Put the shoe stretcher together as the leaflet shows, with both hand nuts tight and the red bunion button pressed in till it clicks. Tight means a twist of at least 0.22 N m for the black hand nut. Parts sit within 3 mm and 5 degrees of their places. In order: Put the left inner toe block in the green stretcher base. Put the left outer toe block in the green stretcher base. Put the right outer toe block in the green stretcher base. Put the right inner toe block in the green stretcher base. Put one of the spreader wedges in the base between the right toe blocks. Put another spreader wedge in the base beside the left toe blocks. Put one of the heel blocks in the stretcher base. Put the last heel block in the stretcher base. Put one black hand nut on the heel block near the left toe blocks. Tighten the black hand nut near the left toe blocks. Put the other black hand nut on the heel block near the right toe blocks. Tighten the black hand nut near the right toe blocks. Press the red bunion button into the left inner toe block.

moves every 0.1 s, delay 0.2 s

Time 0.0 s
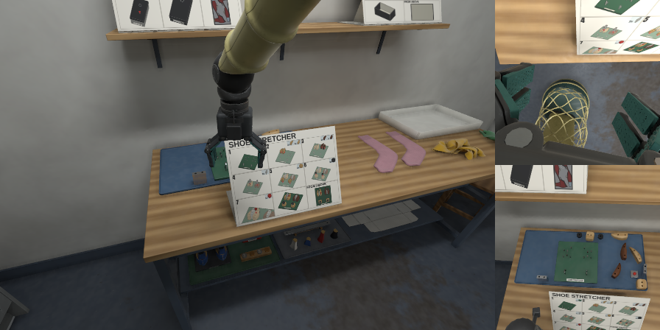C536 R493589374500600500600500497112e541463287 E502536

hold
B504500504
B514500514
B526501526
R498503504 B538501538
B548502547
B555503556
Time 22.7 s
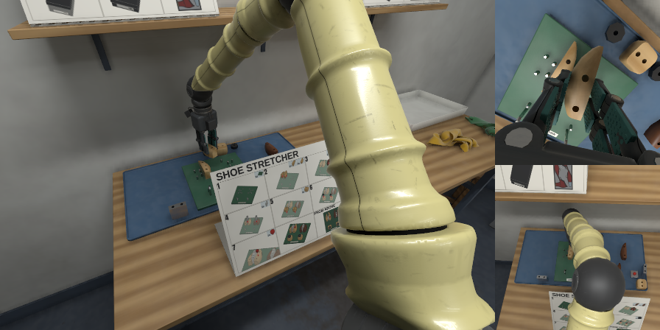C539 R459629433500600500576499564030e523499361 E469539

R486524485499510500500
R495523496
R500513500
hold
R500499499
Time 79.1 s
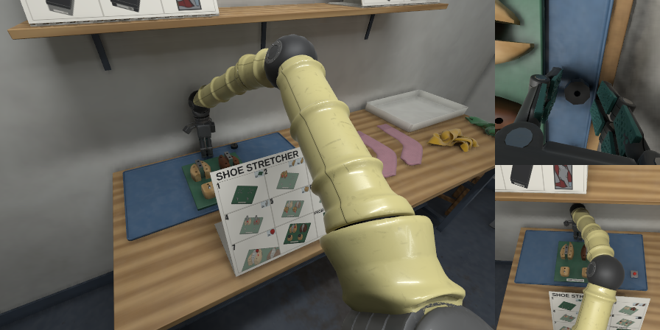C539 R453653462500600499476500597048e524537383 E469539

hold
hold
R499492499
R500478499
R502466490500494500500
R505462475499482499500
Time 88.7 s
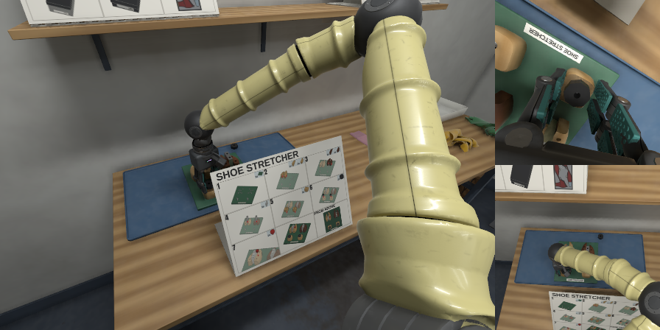C539 R466641395500600500421500439043e565518375 E469539

R500500500500500500463
hold
R500500499500507500500
R500500499500527500500
R500500499500544500500e488485493
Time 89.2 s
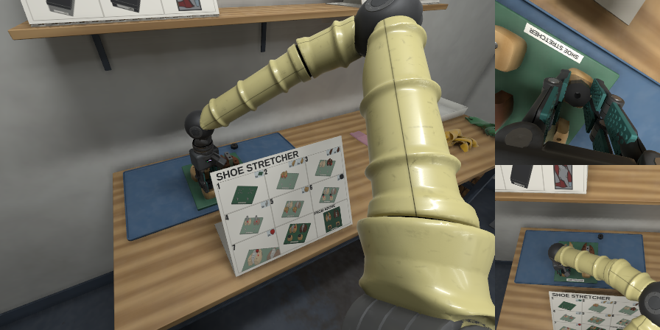C539 R466641395500600500421500439031e565518375 E469539

R500500499500551500500
R500500500500553500500e484481491
R500500500501554500500
R500500499501555500500e479478488
R500500499501555500500
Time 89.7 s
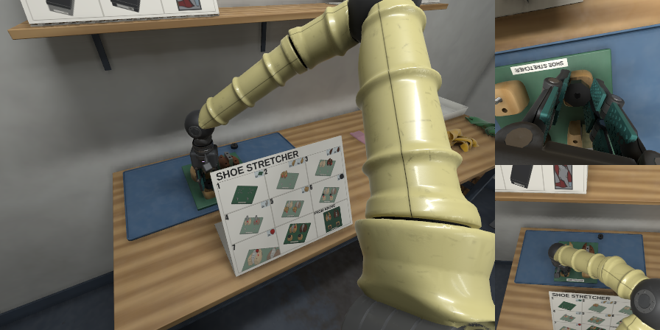C539 R466641395500600500401500512031e558510371 E469539

R500500499501555500500
R500500499500555500500
R500500499500555500500
R500500499501555499500e466479480
R500500499500555499500
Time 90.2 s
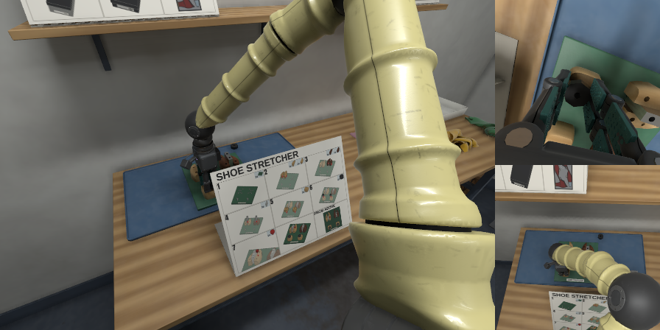C539 R466641396499600499461500592031e545498363 E469539

R500500499500555499500
R500500499500555499500
R500500499500554499500
R500500499500554499500
R500500499500555499500
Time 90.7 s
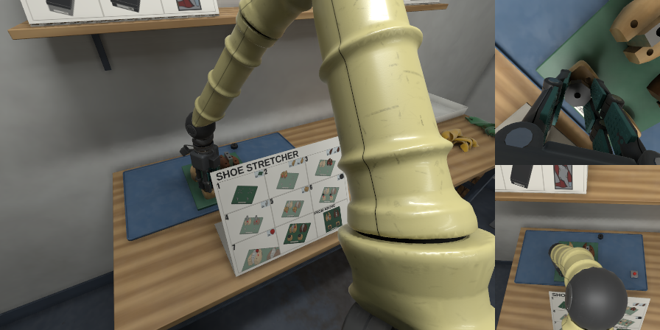C539 R466641396499600500562501579031e526488352 E469539

R500500499500555499500
R500500499500555499500e466496481
R500500499500555499500
R500500499499554500500
R500500499499554500500
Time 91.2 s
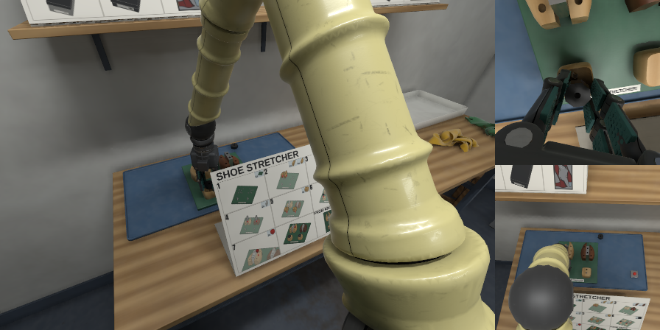C539 R466641396500600500599501485031e506483341 E469539

R500500499500555499500
R500500499500555499500
R500500499500554499500
R500500499500550499500
R500500499499531499500
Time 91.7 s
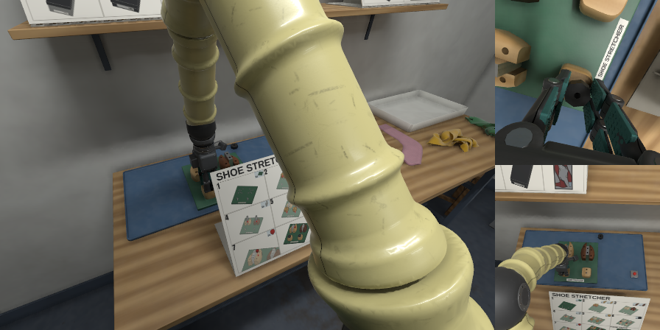C539 R466641396499600500535500406031e488484330 E469539

hold
R500500499500501500500
hold
hold
R500499499499499500512
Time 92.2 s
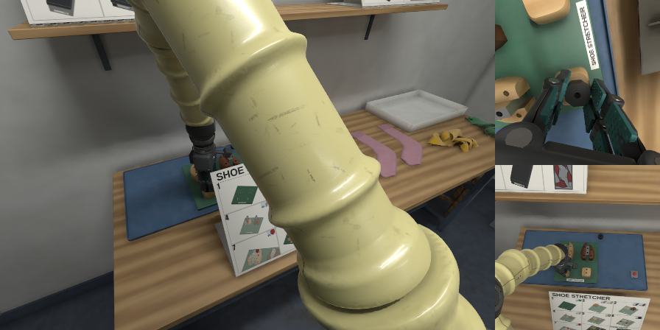C539 R466641396500600501487501401031e477487324 E469539

hold
R500500500500500500500
hold
R499500500500496500500
R500499499500476500500
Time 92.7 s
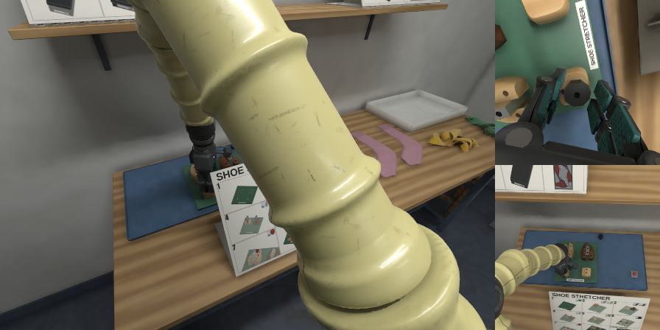C539 R467641396500600500487500401043e477487324 E469539

R501499499500455500500
R501500501500447500500e536492522
R500500501500445500500
R499500500500445500500
R500500499500445500500
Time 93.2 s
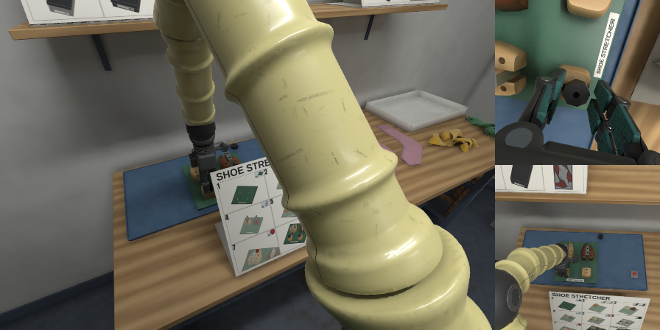C539 R466641396500600500543500410043e488484330 E469539

R500499499500446500500
R500499500500446500500e537502521
R500500500500446500500
R500500500500445500500
R500500500500445500500
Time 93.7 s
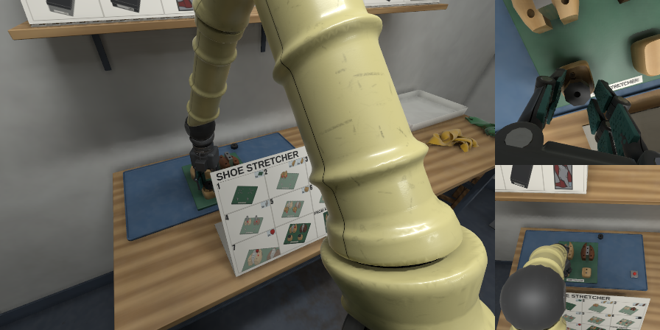C539 R466641396500600500600500493043e507483341 E469539

R500500500500446500500
R500500500499446500500
R500500499499445500500e539515523
R500500500500446500500
R500500500500446500500
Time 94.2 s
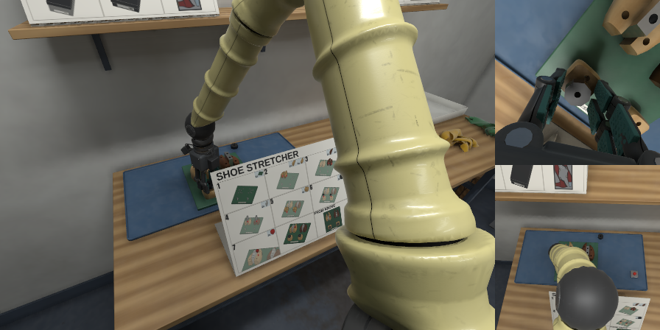C539 R466641396500600500555500583043e527488353 E469539

R499500499500445500500e536522521
R499500500500445500500
R500500500500446500500
R500500499500446500500
R499500499499445500500e528524515
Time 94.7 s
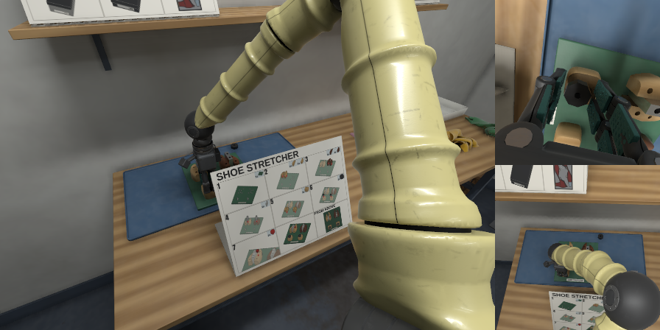C539 R466641395500600500454500589043e546499364 E469539

R500500499499445500500
R500500500500447500500e522523512
R500500500500448500500
R499500499500448500500
R499500499500449500500e514519508
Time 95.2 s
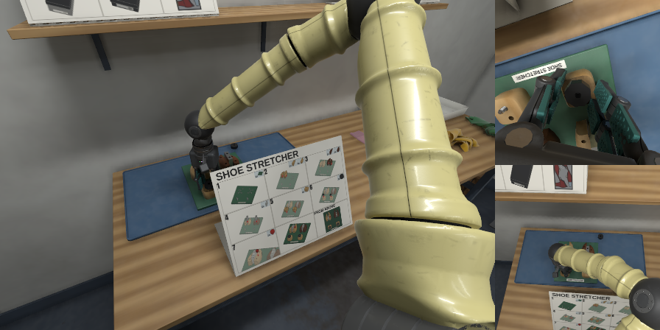C539 R466641395500600500400500505043e559511371 E469539

R499500500500465500500
hold
R500499499500498500500
hold
R500500500500500500460
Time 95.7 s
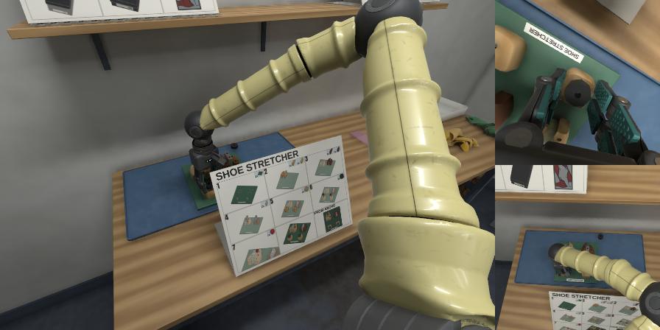C539 R466641395500600500421500439043e565518375 E469539

R500500500500500500460
R499500500500501500460
R500500499500501500490
R500500499500501500490
R500500499500518500490
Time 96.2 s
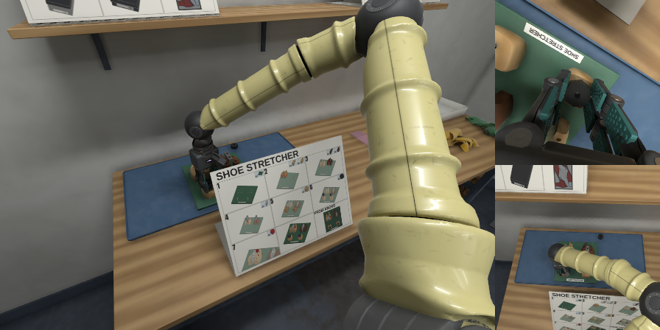C539 R466641395500600500421500439031e566518375 E469539

R500500500500539500500
R500500500500550500500e487484493
R500500500500553500500
R500500500500553500500
R500500499500554500500e480479489
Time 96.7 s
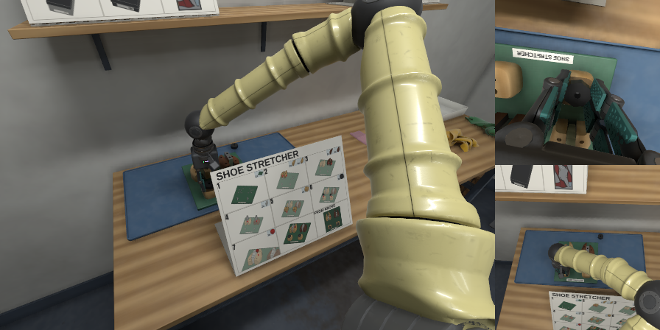C539 R466641396500600500401500484031e562513373 E469539

R500500499501555500500
R500500499501555500500e476478486
R500500499501555500500
R500500499500554500500
R500500499500554500500
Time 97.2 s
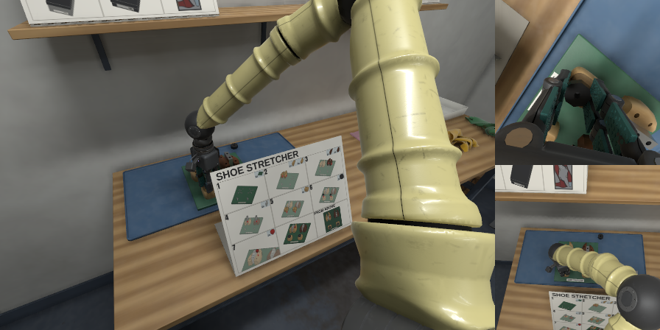C539 R466641395500600500436500577031e550502366 E469539

R500500499501555499500
R500500499500555499500e463481480
R500500499500555499500
R501500499500555499500
R500500499500555499500
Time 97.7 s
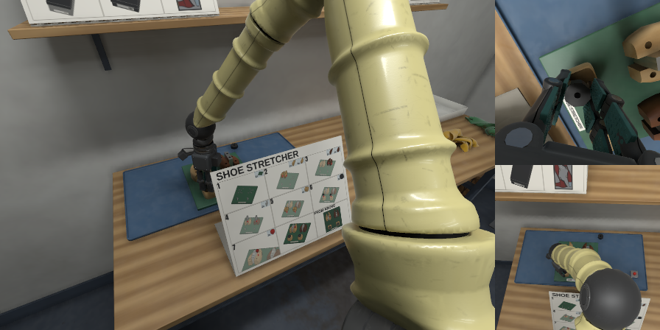C539 R466641396499600500535501594031e533491356 E469539

R500500499500555499500e463491479
R500500499500555499500
R500500499500555499500
R500500499500555499500
R500500499500555499500
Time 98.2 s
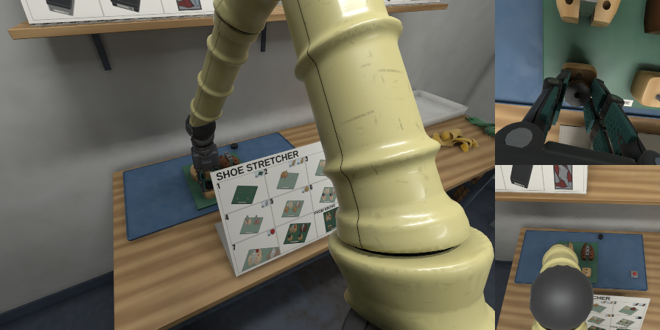C539 R466641396499600500599501515031e513484345 E469539

R500500499500554499500
R500500499500554499500e466502481
R500500499500554499500
R500500499499555500500
R500500499499555499500
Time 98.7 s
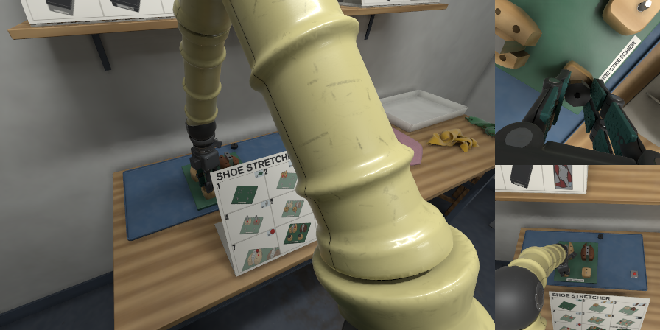C539 R466641396499600500561501421031e494483334 E469539

R500500499500540499500
R500500499500517499500
hold
hold
R500500499500499500512
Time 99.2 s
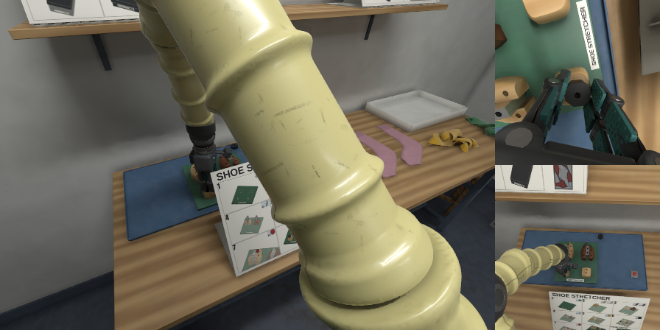C539 R467641396500600500487500401031e479486325 E469539

hold
hold
hold
R500500500500494499500
R500500500500474499500
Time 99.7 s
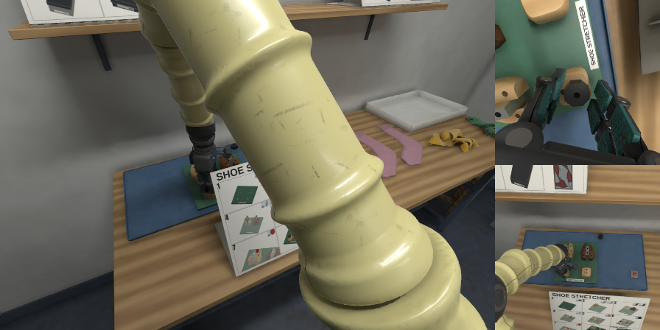C539 R466641396500600500487500401043e479486325 E469539

R500500500500455500500
R501499500500446501500
R501499500500445500500
R499500500500445500500e536497522
R499500500500445500500
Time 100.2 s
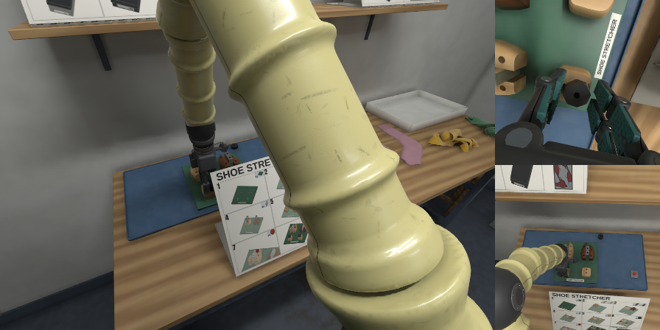C539 R466641396500600500545500410043e489484331 E469539

R501500500500446500500
R500499500500446500500
R499499499500445500500e537505522
R500500499500445499500
R501501500500446500500
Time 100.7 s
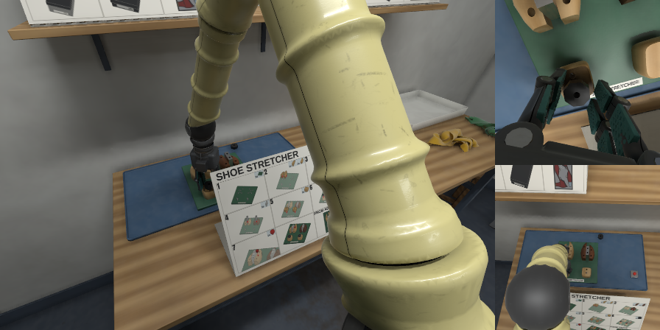C539 R466641396500600500600500495043e508484342 E469539

R499500500499446500500
R500500500499446500500e538514522
R500500500500445500500
R500499500500445500500e537518521
R499499500500446500500
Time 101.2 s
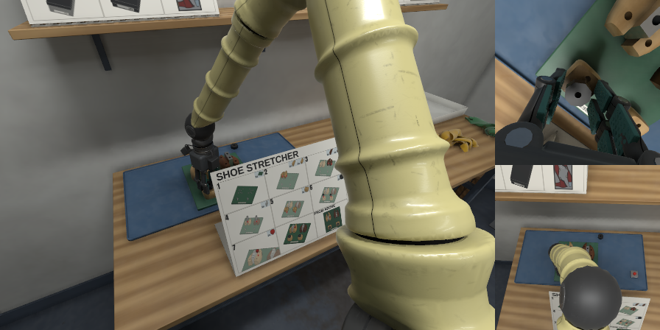C539 R466641395500600500554500584043e528489354 E469539

R499501500500446500500
R499500499500446500500e532523519
R500500499500445500500
R500500500499445500500
R500500500499446500500
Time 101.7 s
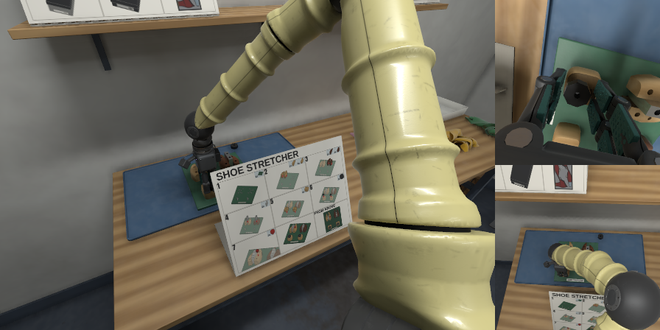C539 R466641395500600500453500588043e547500365 E469539

R499500500500446500500e524523513
R500500499500447500500
R500500499500447500500
R499500499499447500500e516520509
R499500500499450500500
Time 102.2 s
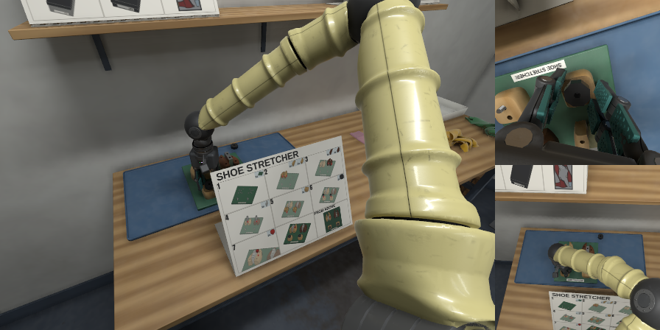C539 R466641395500600500400500504043e560512372 E469539

R500500500500468500500
hold
hold
R499500499500500500500
hold
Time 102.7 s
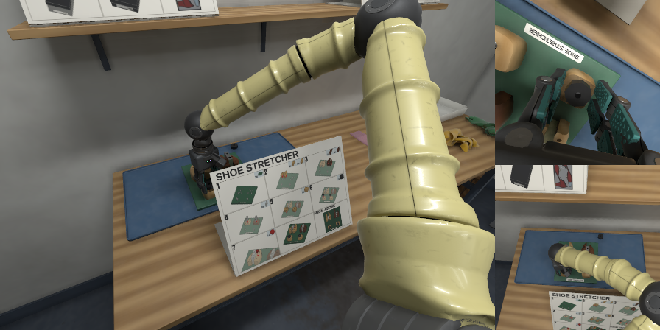C539 R466641395500600500421500439043e565519375 E469539

R500500500500500500460
R500500500500500500460
R500500499500500500460
R500500499500500500469
R500500499500503500500
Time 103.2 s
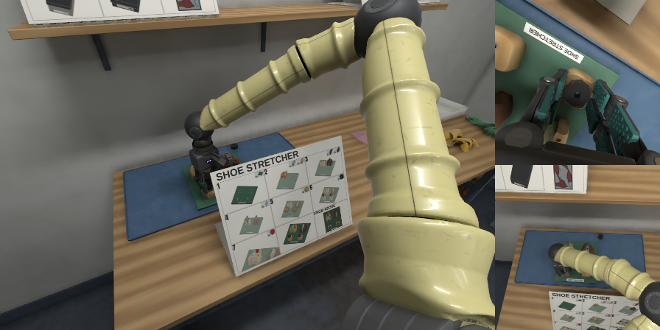C539 R466641395500600500421500438031e565519375 E469539

R500500499500521500500e497496498
R500500499500541500500
R500500499500550500500
R500500499500553500500e485482492
R500500499500553500500
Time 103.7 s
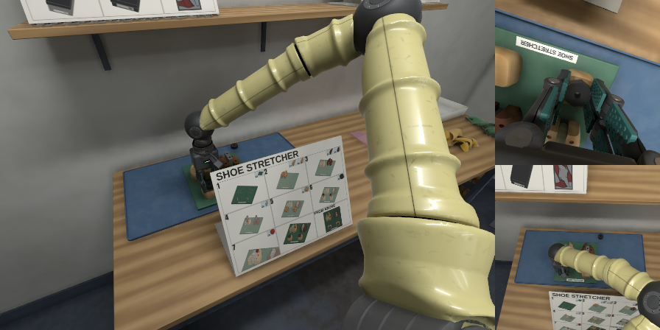C539 R466641395500600500406500466031e563516374 E469539

R500500499501554500500
R500500499501556500500e478478487
R500500499501556500500
R500500499500555500500
R500500499500555500500
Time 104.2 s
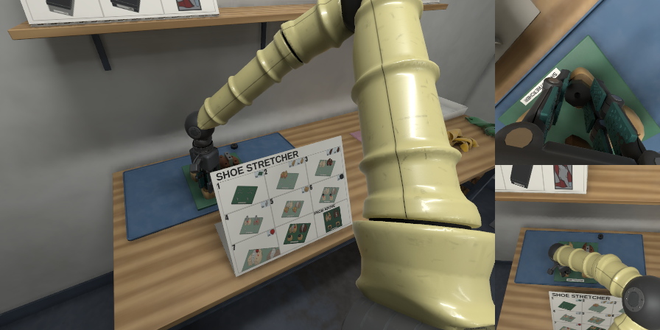C539 R466641396500600500423500563031e553505368 E469539

R500500499501555499500e467478482
R500500499501555499500
R500500499500555499500
R500500499500555499500
R500500499500555499500
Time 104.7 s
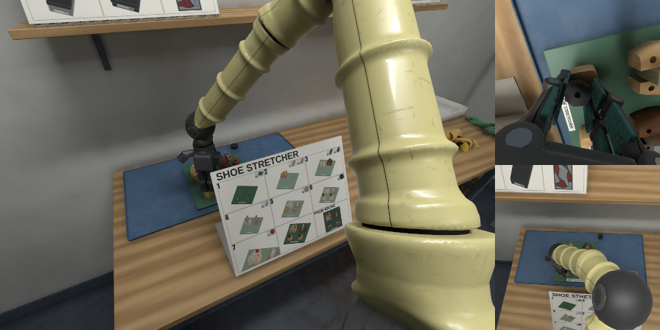C539 R466641395499600500517500599031e537493359 E469539

R500500499500555499500
R500500499500555499500
R500500499500555499500
R500500499500555499500e465494480
R500500499500555499500
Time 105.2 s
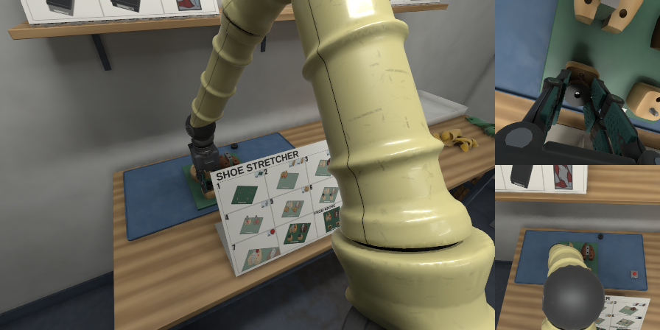C539 R466641396499600500594501533031e517485347 E469539

R500500499500555499500
R500500499500554499500
R500500499500554499500
R500500499500555499500
R500500499499555499500e465506480
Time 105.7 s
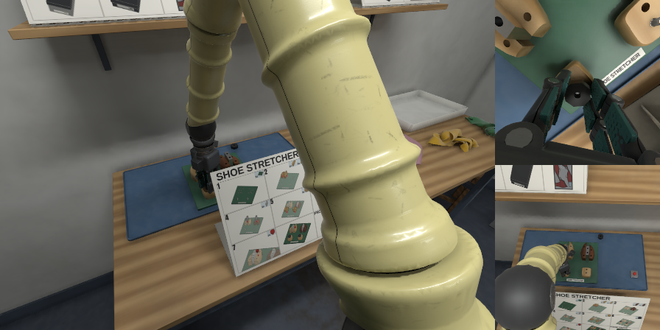C539 R466642396499600500575501434031e498483336 E469539

R500500499499554499500
R500500499499538499500
R500500499500515499500
hold
hold
